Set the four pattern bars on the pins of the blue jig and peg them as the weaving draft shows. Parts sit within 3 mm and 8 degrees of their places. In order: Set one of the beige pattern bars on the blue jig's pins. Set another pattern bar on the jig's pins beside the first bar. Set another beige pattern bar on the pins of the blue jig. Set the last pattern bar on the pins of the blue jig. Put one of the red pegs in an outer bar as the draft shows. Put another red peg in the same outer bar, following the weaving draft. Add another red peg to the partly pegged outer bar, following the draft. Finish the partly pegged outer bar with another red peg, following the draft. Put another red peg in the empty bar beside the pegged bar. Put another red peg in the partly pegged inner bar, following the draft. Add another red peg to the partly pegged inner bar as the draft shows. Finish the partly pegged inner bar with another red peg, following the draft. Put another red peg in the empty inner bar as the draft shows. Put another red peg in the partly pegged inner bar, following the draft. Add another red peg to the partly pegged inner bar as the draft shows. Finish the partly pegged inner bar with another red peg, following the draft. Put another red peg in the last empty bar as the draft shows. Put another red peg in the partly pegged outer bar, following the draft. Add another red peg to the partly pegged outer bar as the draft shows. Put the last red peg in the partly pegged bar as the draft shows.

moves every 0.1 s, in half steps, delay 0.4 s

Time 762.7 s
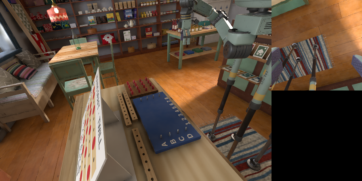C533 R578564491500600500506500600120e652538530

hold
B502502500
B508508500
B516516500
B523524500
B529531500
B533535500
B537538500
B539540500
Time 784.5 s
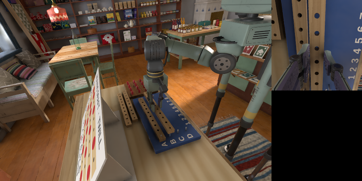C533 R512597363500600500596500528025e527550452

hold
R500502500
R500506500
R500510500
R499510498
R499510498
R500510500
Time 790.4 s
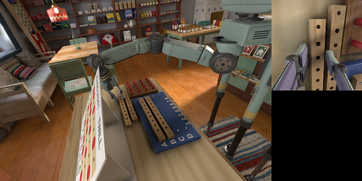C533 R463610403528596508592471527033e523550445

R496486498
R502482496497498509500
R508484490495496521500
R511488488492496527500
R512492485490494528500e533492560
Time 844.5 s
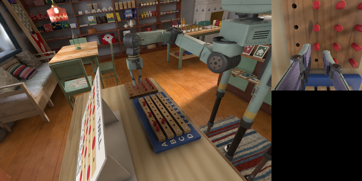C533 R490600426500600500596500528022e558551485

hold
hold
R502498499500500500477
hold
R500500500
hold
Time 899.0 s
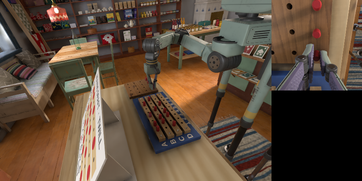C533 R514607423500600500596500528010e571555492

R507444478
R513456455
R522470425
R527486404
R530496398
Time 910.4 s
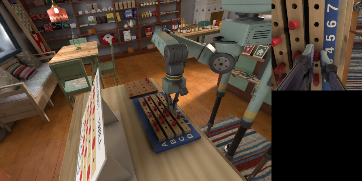C533 R531603365500600500596500528012e532542456

R500486500
R498474504
R495464518
R489460537
R482470566
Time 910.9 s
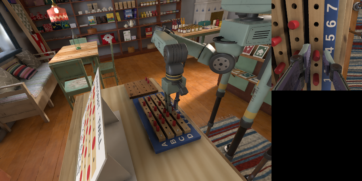C533 R531602365501600500596499528022e532542456

R474484590
R472496601
R471500600
R471502600
R470500602e575512560
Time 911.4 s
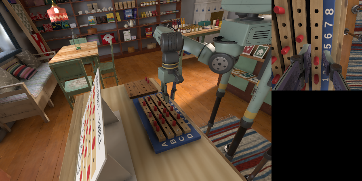C533 R528594376500600500596500528022e537541463

R470500602e581494551
R470500602e576500545
R470500602e567512539
R469502603e572494531
R470502602e567488524
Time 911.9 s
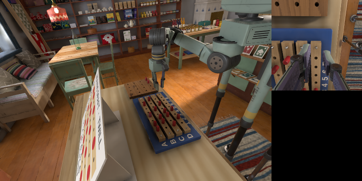C533 R521593400501600499596500528022e555548482

R472506601
R474524590
R478540571501500502500
R488548542
R495548518
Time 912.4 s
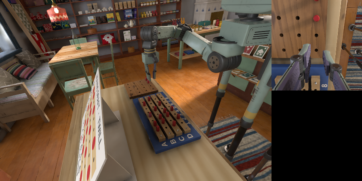C533 R512593430501600499596500528022e575548492

R498540501
R499530498
R501516497
hold
R500500500
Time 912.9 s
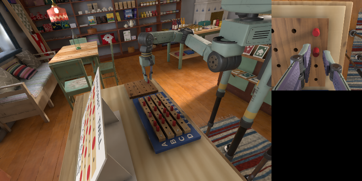C533 R509604443500600500596500528022e581555496

hold
R500500500500500500477
hold
hold
hold
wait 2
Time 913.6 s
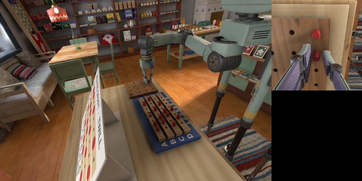C533 R509607443500600500596500528022e581557496

hold
hold
R500498500
R500486500
R500470500
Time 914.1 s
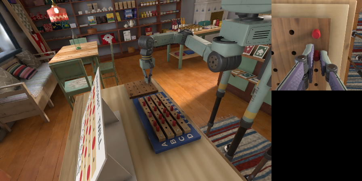C533 R509607443500600500596500528011e581557496

R500454500
R501446497
R505446479
R513454455
R522470425
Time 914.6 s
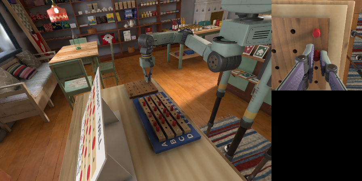C533 R509604443500600500596500528010e581556496

R528484406
R530496398
R529500396
R530500395
R530500395
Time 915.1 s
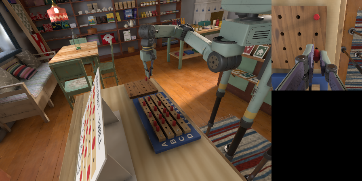C533 R511592434500600500596500528010e578548493

R530500395
R530500395e426486448
R530500395e419500441
R528504399e425494435
R527512404e425504432
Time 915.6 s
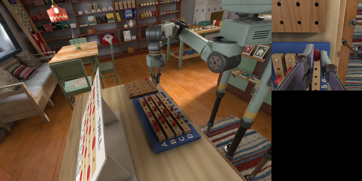C533 R518591410500600501596500528010e564540484

R523520417e428520437
R516526446e452524458
R507526478
R501516494
R500506500
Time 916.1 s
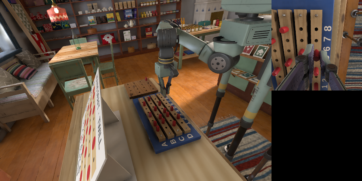C533 R527592380500600501596500528010e543537468

hold
hold
R500504500
R499510498
R499516498
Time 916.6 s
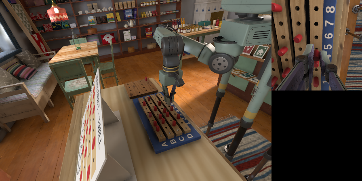C533 R529597372500600500596500528010e537541462

R500518500
R500520500
R501524502
R501526502
R501526502
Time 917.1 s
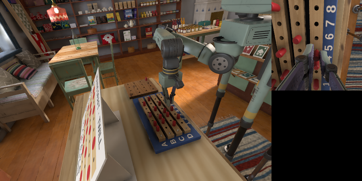C533 R529599372500600500596500528010e536542462

R500520500
hold
hold
R500510500502500499510
R500500500502500499512
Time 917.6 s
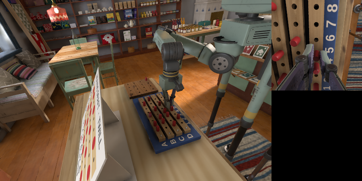C533 R529602372499600500596501528010e536543462

R500494500500500500500
hold
hold
R500498500
R500486500
R498472504
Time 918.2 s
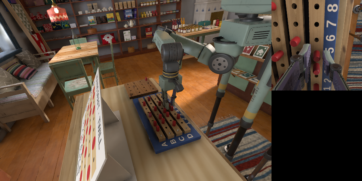C533 R529602372500600500596500528022e536543462

R493462519
R489462541
R479474570
R472486594
R470496602
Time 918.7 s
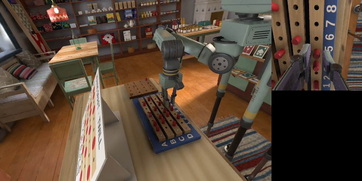C533 R529599372500600500596500528022e536542462

R470500605
R470500605
R470500605e580500550
R469500603e579490541
R468500606e572498535
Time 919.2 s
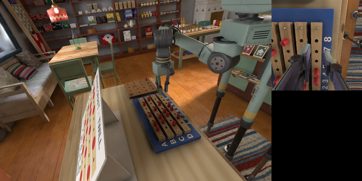C533 R523593392500600500596500528022e549546477

R470502602e568490526
R470502605e565488521
R470500605
R470506602
R472522591
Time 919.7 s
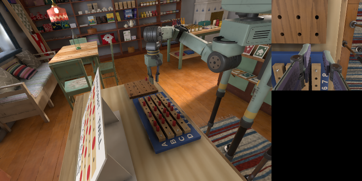C533 R515593419500600499596500528022e569549490

R478540578
R487548548
R493548519
R498542504
R499532498
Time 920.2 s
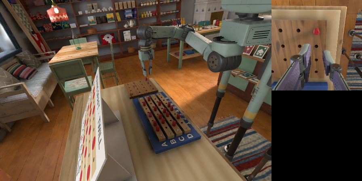C533 R508595447500600499596500528022e582551495

R499518498
hold
hold
hold
R500500500500502500477
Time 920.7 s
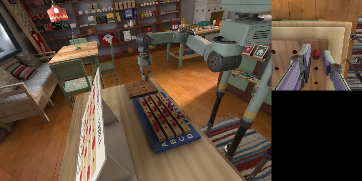C533 R506606453500600500596500528022e584557497

hold
R500500500500500500500
hold
hold
hold
hold
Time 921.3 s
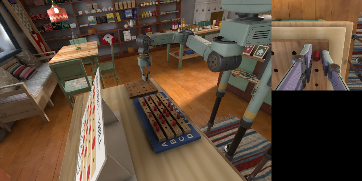C533 R506607453500600500596500527014e584558497

hold
R500492500
R500480500
R500464500
R500450500
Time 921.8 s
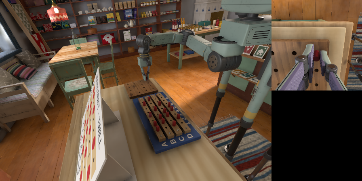C533 R506607453500600500596500527010e584558497

R503446491e500454490
R508448473e502436484
R516460446e497446485
R524476421e483466485
R528490406e473476485
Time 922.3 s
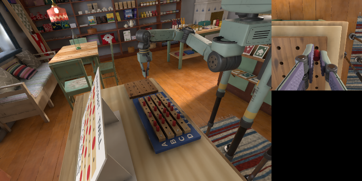C533 R506599453500600500596500527010e584554496

R527498402e462492487
R530500398e453498484
R528502399e452488479
R529500400
R529500400
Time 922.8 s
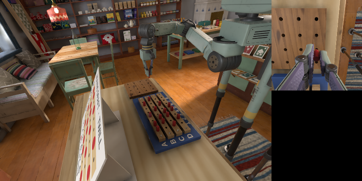C533 R510591438500600501596500527010e581542492

R527500402e436488463
R528502399e428496457
R529508403e419516456
R525516413e425516454
R518522434
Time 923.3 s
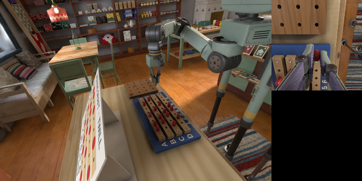C533 R519591408500600501596500527010e568537485

R508526466
R503522491
R502512499
hold
hold
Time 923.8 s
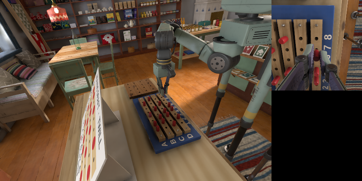C533 R525595386500600501596500528010e549538473

hold
R498504501
R498510501500498500500
R500516500
R500518500
R500520500
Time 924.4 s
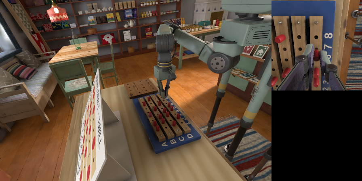C533 R525597386500600500596500527010e548539473

R500524500
R500526500
R500524500
R500518500
hold
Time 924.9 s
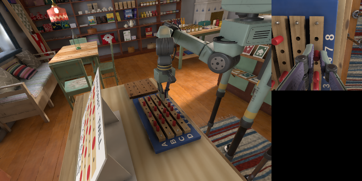C533 R525601386500600500596500528010e547541473

hold
R500510500499500498510
R500502500499500498512
R500498500
hold
hold
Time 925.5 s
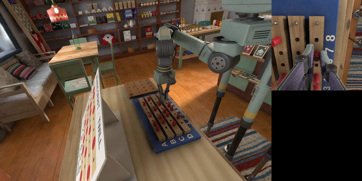C533 R525602386499600500596501528010e547541473

R500498500
R500488500
R500472500500500500540
R499450496500500500540
R498434487500500500540
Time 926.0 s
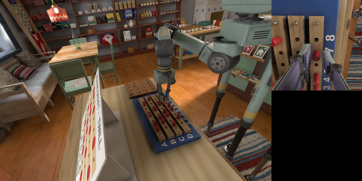C533 R525602386500600499596500528022e547542474

R498426465502500499540e473480463
R496428440502500499540e449488443
R494438420500500500536e446476423
R494450410e450468416
R496456409e444488407
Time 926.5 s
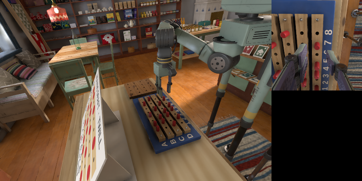C533 R525590384500600499596500528040e548537472

R496456409e449492407
R494458412e465482410
R495460421
R497470439
R497482463
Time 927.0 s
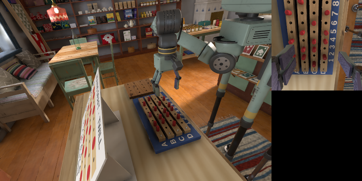C533 R524576364500600500596500528080e534532452

R499492484
hold
hold
hold
hold
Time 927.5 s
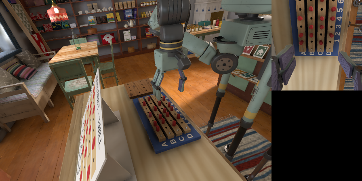C533 R522567346500600500596500528080e528527434

hold
hold
hold
hold
hold
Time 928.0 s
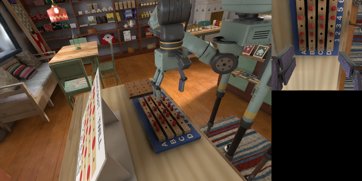C533 R522567346500600500596500528080e528527434

hold
hold
hold
hold
hold
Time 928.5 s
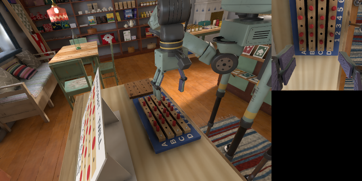C533 R522567346500600500596500528080e528527434

done
